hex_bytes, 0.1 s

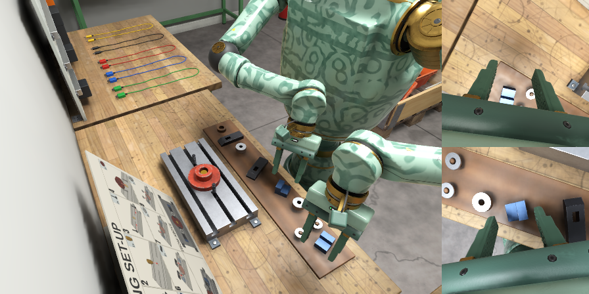R 157 613 536, -19 93 -31, -86 -1 51, 53. L 178 561 301, -21 95 -23, -75 0 67, 51. Base. Camera 688, -2 69 73, 100 3 0

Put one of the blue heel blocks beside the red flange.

80080080080080080083E80080080080080080089F800800800
